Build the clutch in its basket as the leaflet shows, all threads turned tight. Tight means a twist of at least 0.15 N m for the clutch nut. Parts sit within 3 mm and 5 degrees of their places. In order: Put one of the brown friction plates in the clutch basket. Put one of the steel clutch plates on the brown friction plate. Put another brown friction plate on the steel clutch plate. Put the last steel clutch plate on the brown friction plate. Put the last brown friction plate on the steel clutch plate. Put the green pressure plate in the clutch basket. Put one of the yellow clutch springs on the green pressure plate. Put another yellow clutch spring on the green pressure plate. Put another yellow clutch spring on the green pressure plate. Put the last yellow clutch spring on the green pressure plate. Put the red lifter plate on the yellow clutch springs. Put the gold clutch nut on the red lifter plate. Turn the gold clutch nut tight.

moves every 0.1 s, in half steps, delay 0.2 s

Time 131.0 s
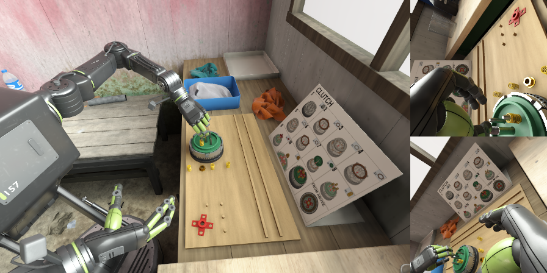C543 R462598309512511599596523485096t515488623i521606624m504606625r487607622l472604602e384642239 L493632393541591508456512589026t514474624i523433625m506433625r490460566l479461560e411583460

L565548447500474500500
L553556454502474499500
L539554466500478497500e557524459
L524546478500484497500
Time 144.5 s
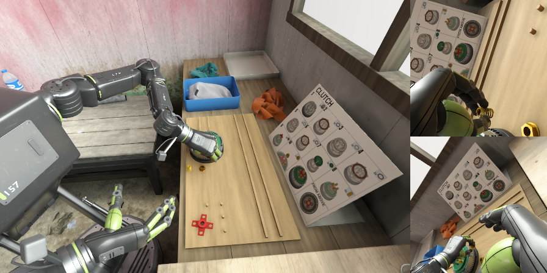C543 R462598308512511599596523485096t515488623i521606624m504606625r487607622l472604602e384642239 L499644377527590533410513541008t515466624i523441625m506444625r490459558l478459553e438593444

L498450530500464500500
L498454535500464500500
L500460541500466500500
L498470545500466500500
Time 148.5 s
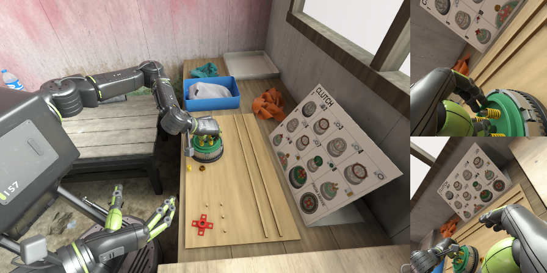C543 R462598308512511599596523485096t515488623i521606624m504606625r487607622l472604602e384642239 L498642396502590543403513477018t514470624i524436625m506437625r490458558l478459553e442593440

L497474500r500500504l501501504
L497468500r500500502
L499472498r500500502l500500502
L499484498l500500502
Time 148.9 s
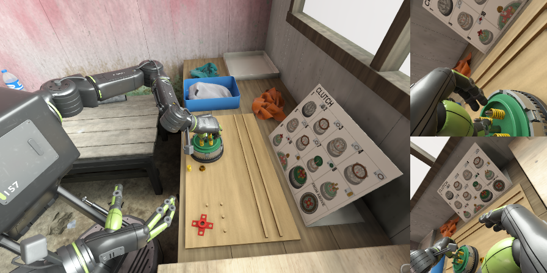C543 R462598308512511599596523485096t515488623i521606624m504606625r487607622l472604602e384642239 L498639396502590543403513477018t515470624i524436625m506436625r490459564l479461558e442592440

Lr500500502l500500501
Lr500500501
hold
hold
L495482497498506501500t500504500i500496500m500497500
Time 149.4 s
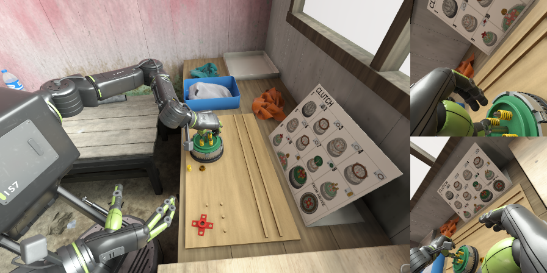C543 R462598308512511599596523485096t515488623i521606624m504606625r487607622l472604602e384642239 L498636396502590543403513477018t515470624i524436625m506436625r490460566l478461559e442591440

L491468492498514501500
L484472487498524501500
L478484482497532503500
L475494482497536503500
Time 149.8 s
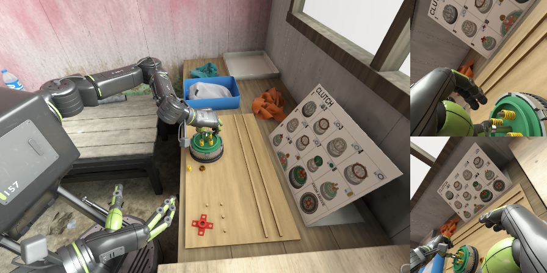C543 R462598308512511599596523485096t515488623i521606624m504606625r487607622l472604602e384642239 L496632394506591541401511491025t515473624i524433625m506433625r490460566l478461559e440590443

L476498480497536503500
L475500479497536503500
L475502479495536504500
L476506480495538504500
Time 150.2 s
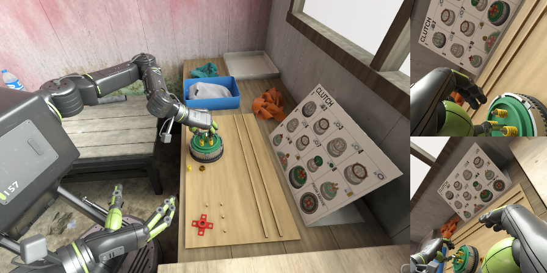C543 R462598308512511599596523485096t515488623i521606624m504606625r487607622l472604602e384642239 L491632390515592536402509518026t515474624i524433625m506433625r490460566l478461559e433588448

L478506482497538503500
L478508482497536503500
L481510482496536501500
L479514484495536504500
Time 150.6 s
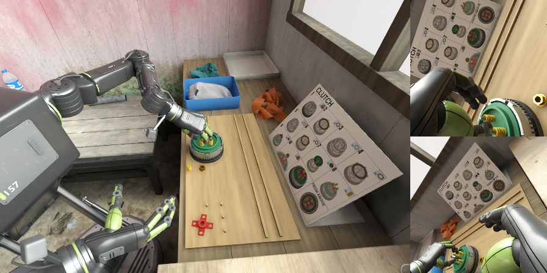C543 R462598309512511599596523485096t515488623i521606624m504606625r487607622l472604602e384642239 L488633386521593529409508542026t515474624i524433625m506433625r490460566l478461559e426587453

L479514484495536504500
L480514485497536503500
L480516485497536503500
L483518485497536503500
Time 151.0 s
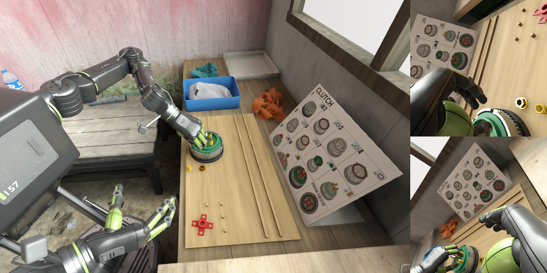C543 R462598309512511599596523485096t515488623i521606624m504606625r487607622l472604602e384642239 L484637382526595519424508565026t515474624i524433625m506433626r490460566l478461559e419585457

L483518485497536503500
L483518488495536504500
L484518487495538504500
L484520487497538503500
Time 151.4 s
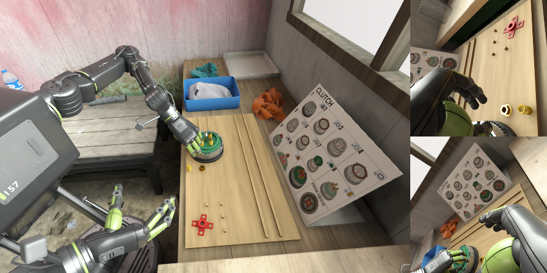C543 R462598308512511599596523485096t515488623i521606624m504606625r487607622l472604602e384642239 L480642379528596507448509585026t515474624i524433625m506433626r490460566l478461559e415584459

L486522489497536503500
L489524493497536503500
L493524495497534503500
L497512497498522501500
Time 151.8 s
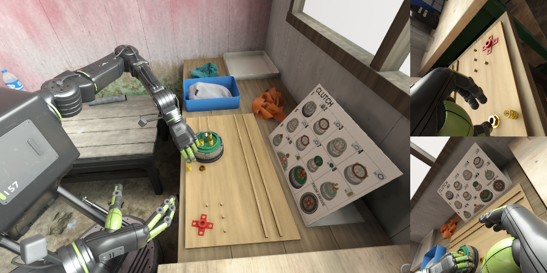C543 R462598308512511599596523485096t515488623i521606624m504606625r487607622l472604602e384642239 L478647376527596498470510595026t515474624i524433625m506433626r490460566l478461559e415585459

hold
L496498498
hold
L497500500
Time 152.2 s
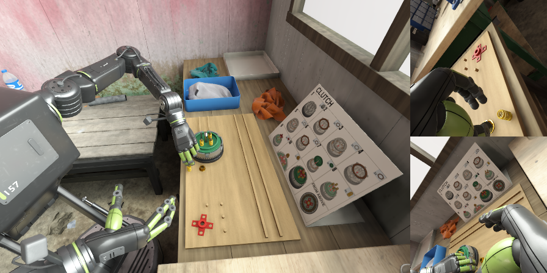C543 R462598308512511599596523485096t515488623i521606624m504606625r487607622l472604602e384642239 L478649376526597495480511597026t515474624i524433625m506433626r490460566l478461559e416585458

L494516499
L492532496
L492536496502500499500
L493534495
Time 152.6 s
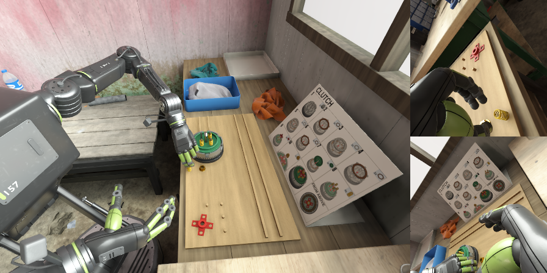C543 R462598308512512599596523485096t515488623i521606624m504606625r487607622l472604602e384642239 L477653376526597495480511597026t515474624i524433625m506433626r490460566l478461559e417586458

L496528495
L495520497
L496510498
hold
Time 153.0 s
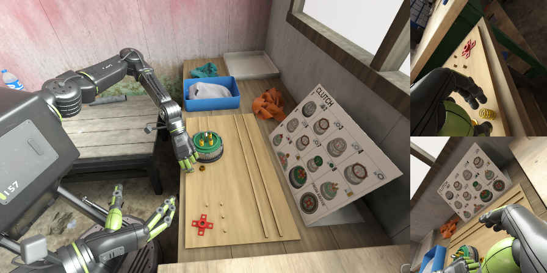C543 R462598308512511599596523485096t515488623i521606624m504606625r487607622l472604602e384642239 L476660375526596495479510597026t515474624i524433625m506433625r490460566l478461559e419588457

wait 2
Lt500495500i500505500m500505500
hold
Lt500495500i500506500m500505500
Lt500496500i500506500m500506500
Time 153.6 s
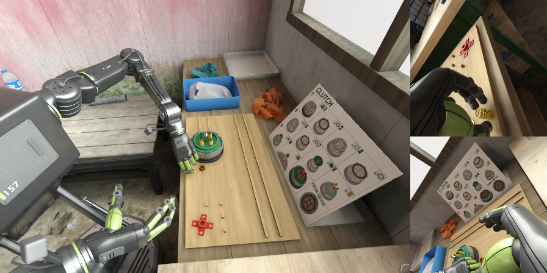C543 R462598308512511599596523485096t515488623i521606624m504606625r487607622l472604602e384642239 L476660375526596495479510597019t515470624i524436626m506436626r490460566l478461559e419588457

Lt500496500i500506500m500505500
Li500506500m500506500
Lt500501500i500506500m500506500
Lt500498499i499502499m500502499
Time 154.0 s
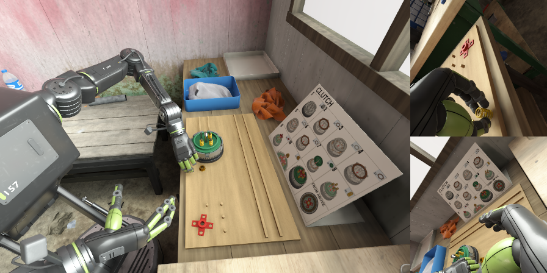C543 R462598308512511599596523485096t515488623i521606624m504606625r487607622l472604602e384642239 L476660375526596495479510597010t515467625i524442626m506442626r490460566l478461559e419588457

Lt501492498i499503498m500502498r500500498l500500498
Lt501490497r500500497l501500497
Lt501490498i499503499m500502499
Lt500493498i499504499m500503499r500500497l501499497
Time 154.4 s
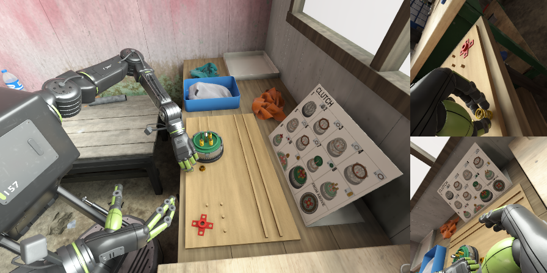C543 R462598308512511599596523485096t515488623i521606624m504606625r487607622l472604602e384642239 L476660375526596495479510597008t515466624i524443625m506443625r490460564l479461557e419588457

Lr500500497
Ll500500498
Lr500500497l500500498
hold
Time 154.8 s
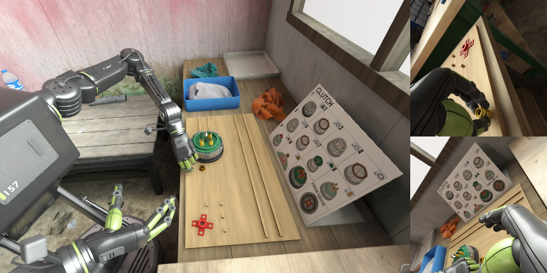C543 R462598308512511599596523485096t515488623i521606624m504606625r487607622l472604602e384642239 L476660375526596495479510597008t515466624i524443626m506443625r490460560l479460554e419588457

hold
Lr500499498l500499499
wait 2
L499484498
L500466500
L498448501500508500500
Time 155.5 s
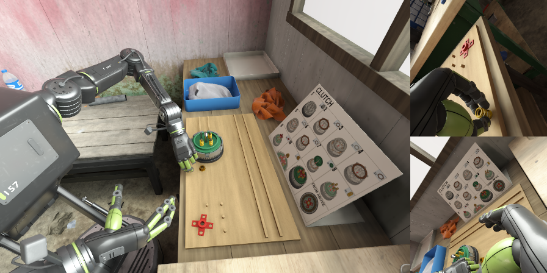C543 R462598308512511599596523485096t515488623i521606624m504606625r487607622l472604602e384642239 L476658375526596495479510597008t515466624i524443626m506443625r490459558l478459553e419587457

L499436506500516500500
L507428525500524500500
L516424549501528502500
L523428564501530502500
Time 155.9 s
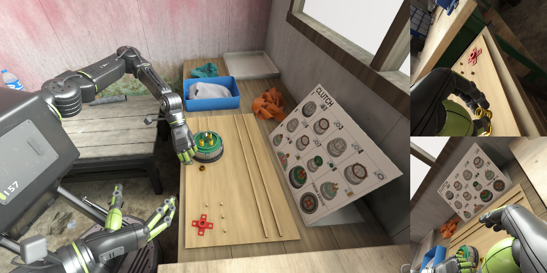C543 R462598308512511599596523485096t515488623i521606624m504606625r487607622l472604602e384642239 L477646378525596493491510599008t515466624i524443626m506443625r490459558l478459553e415584459

L527434571500532500500
L528446575500532500500
L527462578500530500500
L526486574501526502500
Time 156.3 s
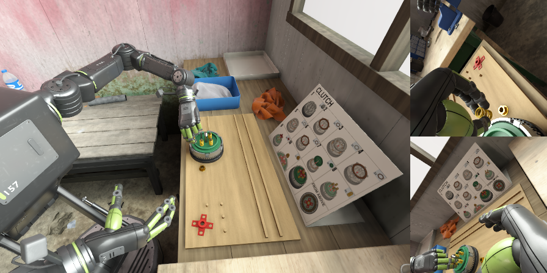C543 R462598309512511599596523485096t515488623i521606624m504606625r487607622l472604602e384642239 L484631395523596486517511598008t515466624i524443626m506443625r490459558l478459553e414583459

L522508562501522502500
L515522537503518500500
L505528516503512500500
L501518504
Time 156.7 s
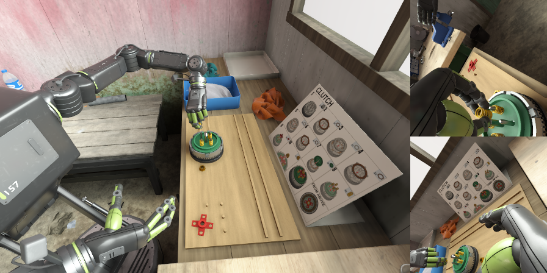C543 R462598309512512599596523485096t515488623i521606624m504606625r487607622l472604602e384642239 L488632406520596482531511594008t515466624i524443626m506443625r490459558l478459553e419585457

L497504500
L496498498502500499500
hold
L499498498
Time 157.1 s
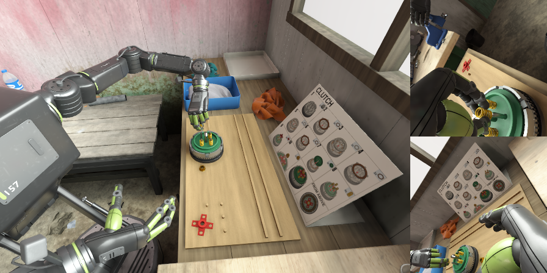C543 R462598308512511599596523485096t515488623i521606624m504606625r487607622l472604602e384642239 L488635407520596482534510594008t515466624i524443626m506443625r490459558l478459553e420585457

L498502494
L495504491
L497508493
L497512497
L499518498
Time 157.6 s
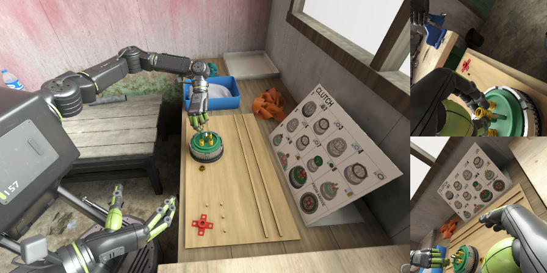C543 R462598308512511599596523485096t515488623i521606624m504606625r487607622l472604602e384642239 L488636406520596483534510594008t515466624i524443626m506443625r490459558l478459553e420585457

L499524498
L499526498
L499522498
L497512500
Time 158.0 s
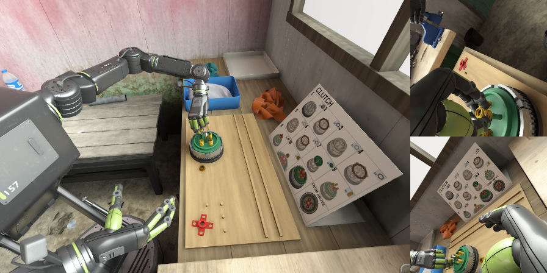C543 R462598308512511599596523485096t515488623i521606624m504606625r487607622l472604602e384642239 L488642406520597483534510594008t515466624i524443626m506443625r490459558l478459553e421586456

L497502500
hold
hold
Lt499497499i500502499m500502499r500499500
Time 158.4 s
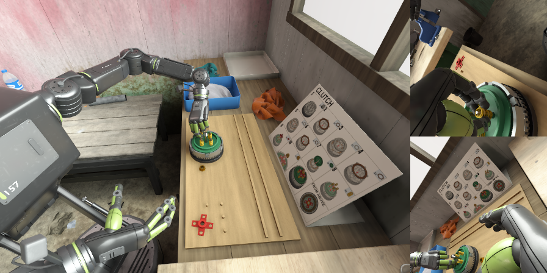C543 R462598308512511599596523485096t515488623i521606624m504606625r487607622l472604602e384642239 L489644406520596483534510594008t515466624i524443626m506443625r490459558l478459553e421587456

Lt500501500i500501500m500501500r500500499
Lt500502500i500498500m500498500r500501500
Lt500504500i500495500m500495500r500501500
Li500495500m500495500
Li500494500m500494500r500500501l500500501
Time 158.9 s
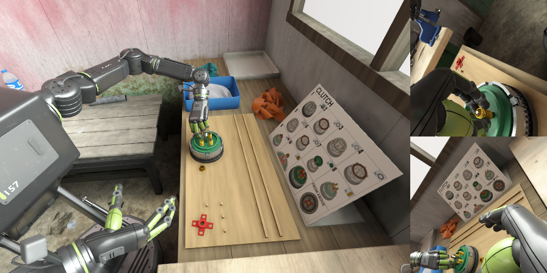C543 R462598308512511599596523485096t515488623i521606624m504606625r487607622l472604602e384642239 L489644406520596483534510594011t515468624i524442626m506442625r490459557l478459553e421587456

Lt501500500i500497500m500497500r500500503l501502502
Lt500499500r500501504l501502503
L497490500l501502503
L497480500l500500502
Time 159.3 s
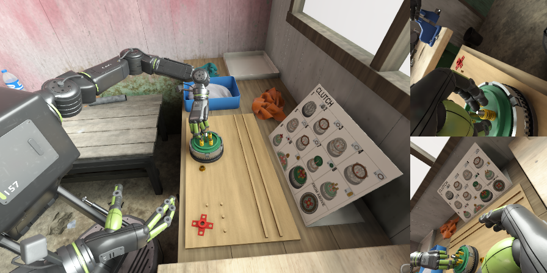C543 R462598308512511599596523485096t515488623i521606624m504606625r487607622l472604602e384642239 L489644406520596483534510594019t515470624i524436625m506437625r490459559l479460554e421587456

L497468500i499500500r500500502l500500502
L499460498t500501500r500500502
L499466498r500500502l500500502
L497482497r500500502
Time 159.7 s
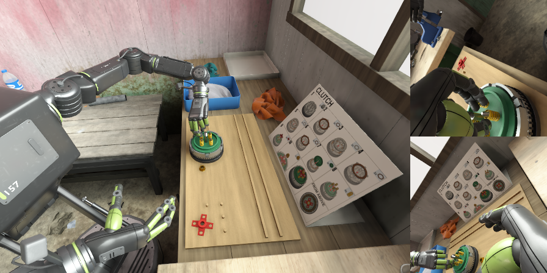C543 R462598308512511599596523485096t515488623i521606624m504606625r487607622l472604602e384642239 L489638406520596483534510594018t515470624i524436625m506437625r490460563l479461557e420586456

Lr500500502l500500502
L497498500
hold
Lt500501501i500498501
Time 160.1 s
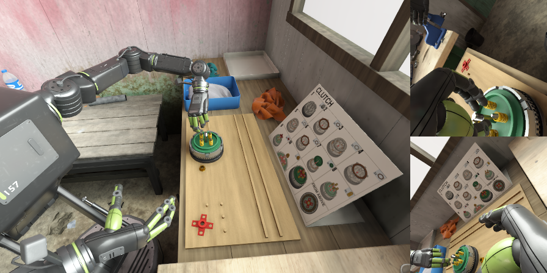C543 R462598308512511599596523485096t515488623i521606624m504606625r487607622l472604602e384642239 L489636406520596483534510594019t515471624i523436625m506437625r490460565l478461559e420586457

Lt500510502i500488502m499507494
Lt500524502i498473502m499519476
Lt500535499i496465499m499518462
Lt500532497i492470496m501510460
Lm501501474
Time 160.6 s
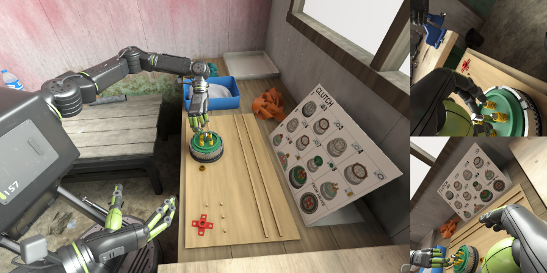C543 R462598308512511599596523485096t515488623i521606624m504606625r487607622l472604602e384642239 L489636406520596483534510594036t515485627i523418628m505450611r490460565l478461560e420586457

Lm501500488
Lt500503499m500501495
Lm500501497
R495494494 L498488494t500485501i499511501
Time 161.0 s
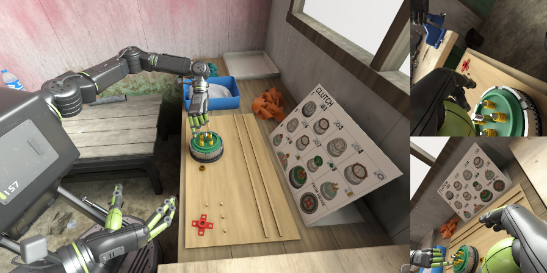C543 R462598308512511599596523485096t515488623i521606624m504606625r487607622l472604602e384642239 L489636406520596483534510594071t515511623i515395624m506455577r490460565l478461560e420586457

R492486483 L497474487499496498500t500484501
R489478473 L497470464502490496500t500485501i500513501
R485472466 L496480434503480495500t500489500i500513500
R483470460 L496496413504474492500t500487500i500513500
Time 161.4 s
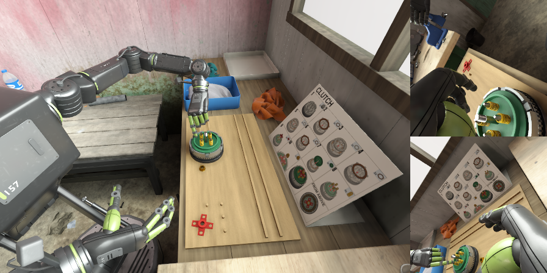C543 R461597306512511599596523485096t515488623i521606624m504606625r487607622l472604602e383641237 L489633404521596483531510594052t515498624i515405625m506456574r490460565l478461560e419585457

R482468458 L497508404505470491500t500487500i500512500
R483468460 L497514402502470490500t500494500i500508500
R483468463 L497520402502470490500t501492499i501510499m500500499r500499500l501500499
R486472467 L497524402502468490500t500499500i500504500m500501500r500499501l501500500
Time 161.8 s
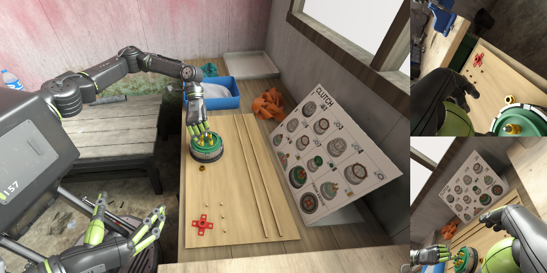C543 R458589297512512599596523485096t515488623i521606624m504606625r487607622l472604602e382636231 L489634383530595493510504599030t515484625i515421625m506456574r490460565l478461560e421586456

R489478473 L496522400502470490500t500498500i500503500
R491484482 L495522401502470490500t500494499i500507499r499500500e560522456
R494492489 L496524400505470491500t502479495i503522495m500500497r500500497l500499498e568526447
L497522402504468489500t500495499i500505499m500499500r500500499l500499500
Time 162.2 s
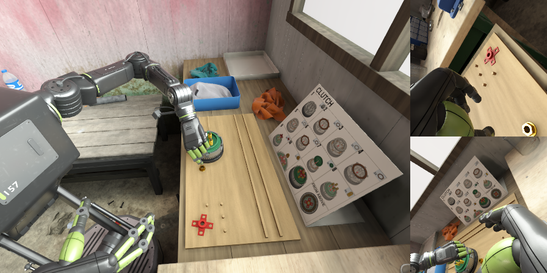C543 R456585291512512599596523485096t515488623i521606624m504606625r487607622l472604602e381633228 L488640362536593504487501599023t515480624i515427625m506457574r490459566l479461560e432591449

L499524403502468490500t499505501i499494501r500500501
L499524403502468490500t499512503i498487503l500500501
L499524403504468489500
L500522408505470491500
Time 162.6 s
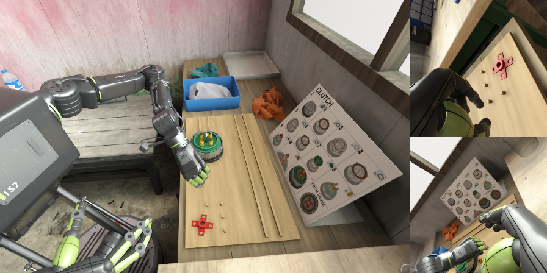C543 R455585291512512599596523485096t515488623i521606624m504606625r487607622l472604602e381633227 L489645343539591514467500594016t515475623i516431624m506456574r490460565l479460559e448601430

L498520414504472492500e542534386
L496516428502476493500
L497512446502482493500
L498508468502490496500
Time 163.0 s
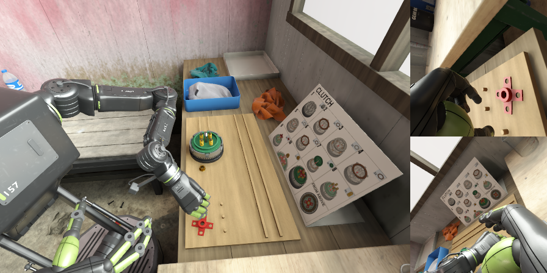C543 R455585290512511599596523485096t515488623i521606624m504606625r487607622l472604602e381634227 L489650322540587527445500584023t515480625i515427625m506456574r490460566l479460559e458609406

L498502488500496497500
hold
L500498503500500500500
hold
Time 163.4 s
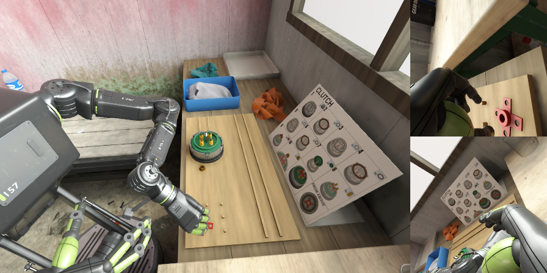C543 R455585290512511599596523485096t515488623i521606624m504606625r487607622l472604602e381634227 L489651317541586530441500581023t515480625i515427625m506456574r490460566l479460559e459611400

hold
L498498501
hold
R497496503 L498500504
hold
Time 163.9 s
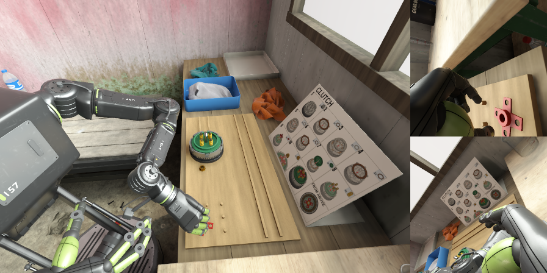C543 R455585290512512599596523485096t515488623i521606624m504606625r487607622l472604602e381634227 L489651318541586530441500581023t515480625i515427625m506456574r490460566l479460559e459611400

R497496503 L500498503
hold
hold
L499514506
L500532510
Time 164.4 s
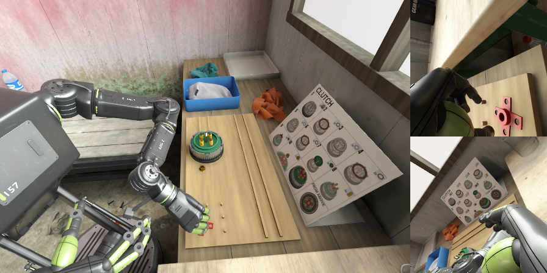C543 R455584291512512599596523485096t515488623i521606624m504606625r487607622l472604602e381633227 L489651318541586530441500581023t515480625i515427625m506456574r490460566l479460559e459611400

L502538512500502500500
L501534507
L501526504
L501520504
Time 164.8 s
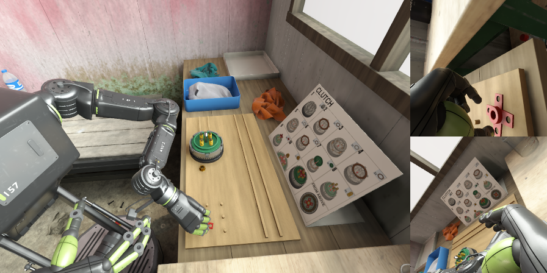C543 R455584291512512599596523485096t515488623i521606624m504606625r487607622l472604602e381633227 L489658320541586529442500581023t515480625i515427625m506456574r490460566l479460559e457614402

hold
L498502501
hold
L498498501
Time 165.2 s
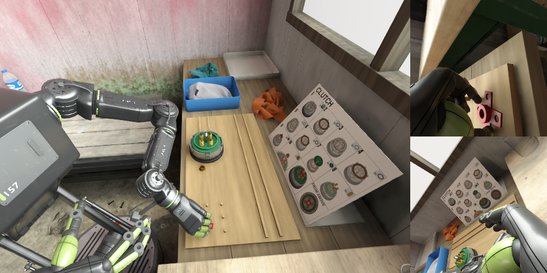C543 R455584291512512599596523485096t515488623i521606624m504606625r487607622l472604602e381633227 L490662320541586529442500581023t515480625i515427625m506456574r490460566l479460559e456615403

Lt501493500i500505500
Li500510500
Lt500493500i500510500
Lt500494500i500505500
Lt500494500i500500499
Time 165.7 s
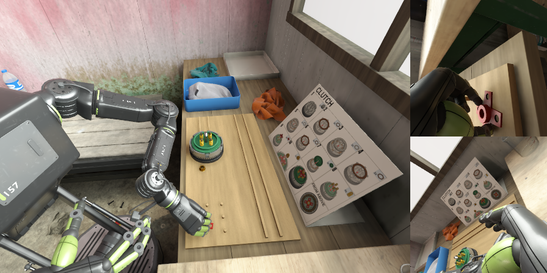C543 R455584291512512599596523485096t515488623i521606624m504606625r487607622l472604602e381633227 L490662320541586529442500581014t515475625i515435626m506456574r490460566l479460559e456615403

Lt501496499i501504499
Lt501492498i501509498m500500498r500500498l500500498
Lt502489497i502514497m500500497r500500497
Lm500500497l501500497
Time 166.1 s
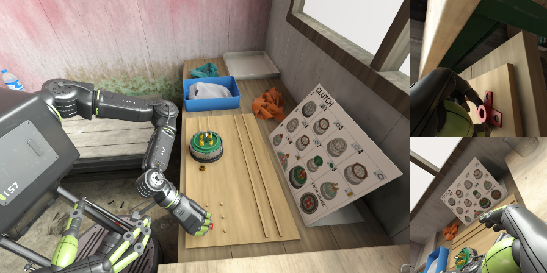C543 R455584291512512599596523485096t515488623i521606624m504606625r487607622l472604602e381633227 L490662320541586529442500581012t515473625i515435625m506456574r490460566l479460559e456615403

Lt501488497m500500497r500500497
Lm500500497r500500497l501499498
Lm500500497l501500498
Lm500500497r500500497l500500498
L498498501
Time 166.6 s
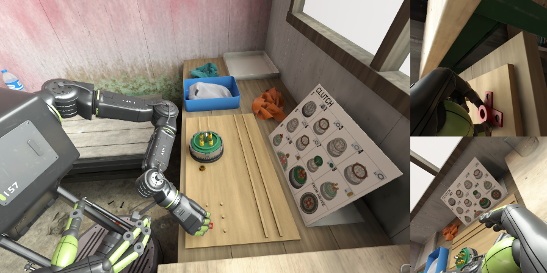C543 R455584291512512599596523485096t515488623i521606624m504606625r487607622l472604602e381633227 L490662320541586529442500581011t515473625i515436626m506456568r490460561l479460555e456615403

L498484501m500500497r500499497l500500498
L499470506
L500456523500506500500m500500497r500499498l500499498e504470527
R497498503 L501452543500512500500e499462552
L500456567498514501500m500499498r500499498e486462581
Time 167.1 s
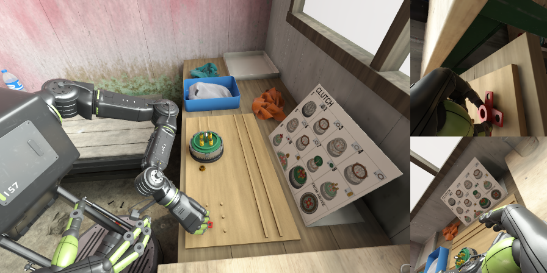C543 R455584291512511599596523485096t515488623i521606624m504606625r487607622l472604602e381633227 L490657322541586529443500582011t515473625i516436626m506456565r490459558l479460553e457612405

L501462587500516500500e471460601
L503464596500520500500m500499499l500499499
L503464598500520500500r499499499
L503466598501518502500
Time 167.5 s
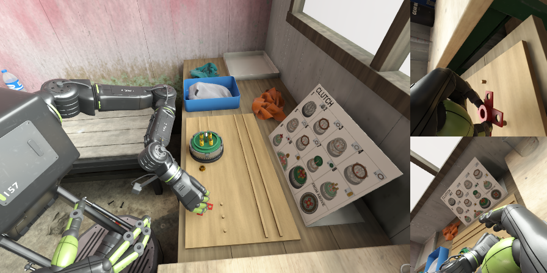C543 R455584291512512599596523485096t515488623i521606624m504606625r487607622l472604602e381633227 L491648339545587523454500589012t515472625i516436626m506455563r490458556l478459552e451603426

L501466597501518502500
L503464598500520500500
L503464598500520500500
L503466598501518502500
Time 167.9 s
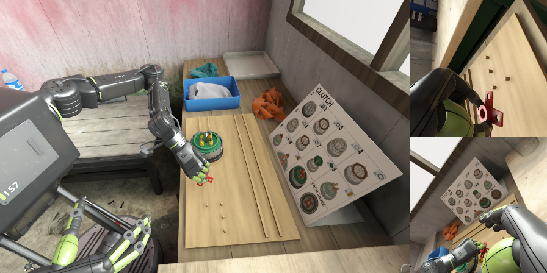C543 R455584291512512599596523485096t515488623i521606624m504606625r487607622l472604602e381633227 L491642358547587517466500594012t515472625i516436626m506455563r490458556l478458551e435592447

L503466598501518502500
L503470596500518500500
L502476594500518500500
L501484584501518502500
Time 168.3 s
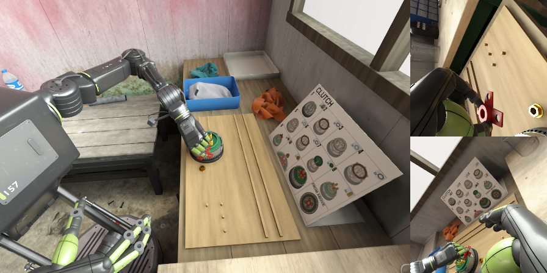C543 R455584291512512599596523485096t515488623i521606624m504606625r487607622l472604602e381633227 L492635380549587510480500598012t515472625i516436626m506455563r490458556l478458551e417584458

L500492570501516502500
L499498552500512500500
L497500538500508500500
L498498520
